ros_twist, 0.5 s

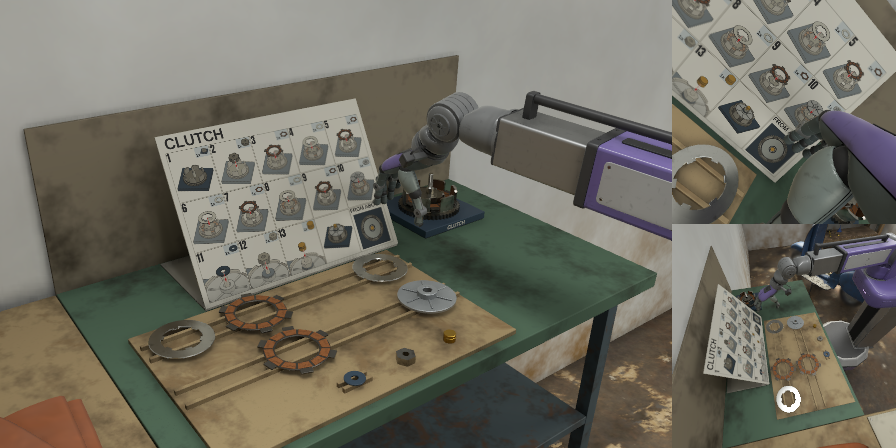R 730 217 114, 1 -5 -100, 98 18 0, 92, tips 15 -6 122, 21 101 120, 4 100 123, -13 101 120, -28 98 100. Base. Camera -258 863 656, 80 -42 -44, -46 -89 1

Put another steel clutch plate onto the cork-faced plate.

twist: {linear: {x: -0.044, y: 0.221, z: -0.026}, angular: {x: 0.03, y: 0.00, z: 0.52}}
gripper: {position: 0.090}
thumb: {thumb_x: -0.002, thumb_y: 0.003, thumb_z: 0.001}
index: {index_x: 0.000, index_y: 0.000, index_z: 0.000}
middle: {middle_x: 0.000, middle_y: 0.000, middle_z: 0.001}
ring: {ring_x: 0.000, ring_y: 0.000, ring_z: 0.000}
little: {little_x: 0.000, little_y: 0.000, little_z: 0.000}
cmd_vel: {linear: {x: 0.000, y: 0.000}, angular: {z: 0.000}}
